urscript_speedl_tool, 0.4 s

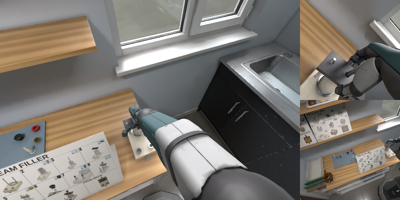R -70 626 322, -1 100 1, -38 -1 92, 55, tips 15 9 124, 21 79 125, 4 79 125. Base. Head 72 54. Camera 787, 0 81 58, 100 0 0

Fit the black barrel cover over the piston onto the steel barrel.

speedl(in_tool([0.000, 0.001, 0.001, 0.00, 0.00, 0.00]), a=5)
rq_move(64)
set_thumb([0.000, -0.016, 0.000])
set_index([0.000, 0.026, 0.000])
set_middle([0.000, 0.025, 0.000])
set_base([0.000, 0.000, 0.000])
set_head([0.00, 0.00])
